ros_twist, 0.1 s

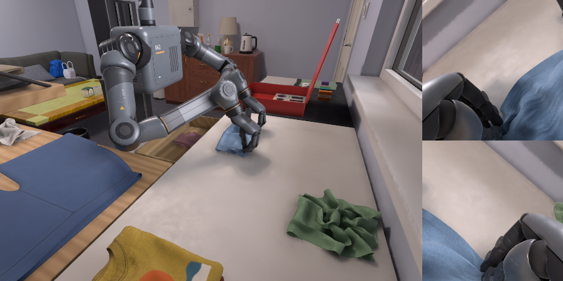R 521 -136 778, -7 1 -100, 99 -7 -7, 0, tips 15 40 125, 24 50 124, 6 51 126, -13 48 121. L 505 53 776, -1 -1 -100, -100 8 1, 0, tips 17 -44 120, 24 -57 124, 6 -57 123, -13 -56 121. Base. Camera 670 -877 1199, -32 82 -47, 93 37 0

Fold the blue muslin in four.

right_twist: {linear: {x: 0.000, y: 0.000, z: 0.000}, angular: {x: 0.00, y: 0.00, z: 0.00}}
right_gripper: {position: 0.000}
right_thumb: {thumb_x: 0.000, thumb_y: 0.000, thumb_z: 0.000}
right_index: {index_x: 0.000, index_y: 0.000, index_z: 0.000}
right_middle: {middle_x: 0.000, middle_y: 0.000, middle_z: 0.000}
right_ring: {ring_x: 0.000, ring_y: 0.000, ring_z: 0.000}
left_twist: {linear: {x: -0.007, y: 0.001, z: 0.002}, angular: {x: 0.00, y: 0.00, z: 0.00}}
left_gripper: {position: 0.000}
left_thumb: {thumb_x: 0.004, thumb_y: -0.018, thumb_z: -0.008}
left_index: {index_x: 0.000, index_y: 0.000, index_z: 0.000}
left_middle: {middle_x: 0.000, middle_y: 0.000, middle_z: 0.000}
left_ring: {ring_x: 0.001, ring_y: 0.013, ring_z: 0.000}
cmd_vel: {linear: {x: 0.000, y: 0.000}, angular: {z: 0.00}}
